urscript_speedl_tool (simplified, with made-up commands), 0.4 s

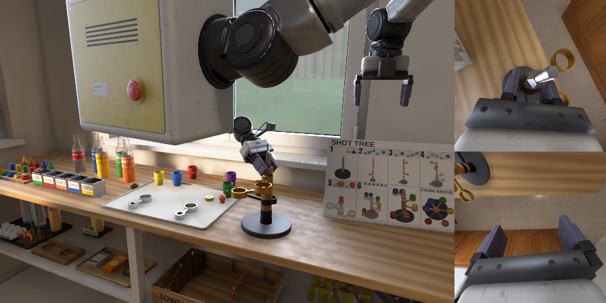R 374 56 755, 0 100 0, 96 0 -28, 94. L 130 286 950, 44 63 -64, -82 0 -57, 35. Base. Camera 1294, 0 23 97, 100 0 0

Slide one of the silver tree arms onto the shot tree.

right: speedl(in_tool([0.000, 0.000, 0.000, 0.00, 0.00, 0.00]), a=5)
right: rq_move(0)
left: speedl(in_tool([-0.002, 0.001, 0.001, 0.00, 0.00, 0.00]), a=5)
left: rq_move(128)
set_base([0.000, 0.000, 0.000])
